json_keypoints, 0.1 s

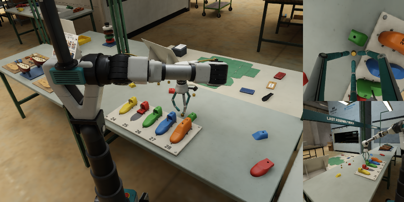R 405 -417 45, 1 0 -100, -76 64 0, 31, tips 0 -22 199, 18 11 200, -19 11 199. Base. Camera -789 -514 954, 80 19 -57, 17 -98 -10
{"arm": {"points": [404.1, -417.1, 164.9, 424.2, -433.5, 45.0, 385.2, -400.6, 44.8], "thumb": [0.0, -21.9, 199.3], "index": [18.5, 11.3, 199.6], "middle": [-19.1, 11.0, 199.1]}, "base": [0.0, 0.0, 0.000]}

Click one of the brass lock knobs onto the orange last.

{"arm": {"points": [403.8, -416.4, 156.5, 423.8, -432.7, 36.6, 385.1, -400.1, 36.4], "thumb": [0.0, -22.0, 199.3], "index": [18.3, 11.3, 199.7], "middle": [-19.2, 11.0, 199.1]}, "base": [0.1, 0.0, 0.000]}
